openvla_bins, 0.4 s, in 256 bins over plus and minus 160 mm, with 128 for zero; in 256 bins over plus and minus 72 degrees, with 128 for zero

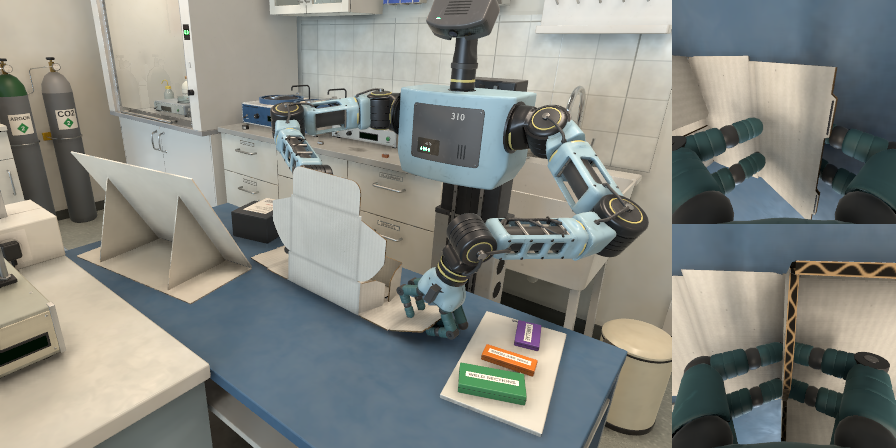R -64 109 1109, -8 95 30, 75 25 -61, 0, tips 19 -6 109, 19 8 109, -19 6 107, -19 -7 107. L 170 196 912, -26 77 58, 67 58 -46, 33, tips 19 25 110, 19 -25 109, -19 -25 109, -19 24 110. Base. Camera 1407, 1 -93 -38

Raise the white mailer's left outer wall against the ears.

128 128 128 128 128 128 0 128 128 128 128 128 128 128 128 128 128 128 128 106 81 131 133 126 133 76 128 128 128 128 128 128 128 128 128 128 128 128 128 128 128
